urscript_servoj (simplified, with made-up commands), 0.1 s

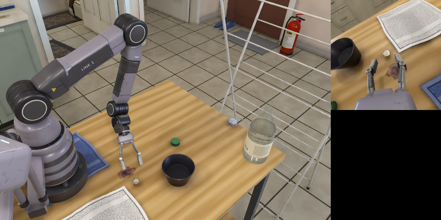R joints -17 67 136 -91 48 29, 247 -79 60, -1 -78 -62, -100 1 0, 46. Camera 132 -708 826, 27 72 -64, 93 -36 0
servoj([-0.2993, 1.1662, 2.3723, -1.5953, 0.8403, 0.5106])
rq_move(129)

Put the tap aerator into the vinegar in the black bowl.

servoj([-0.2486, 1.2225, 2.3565, -1.6843, 0.8667, 0.5622])
rq_move(139)
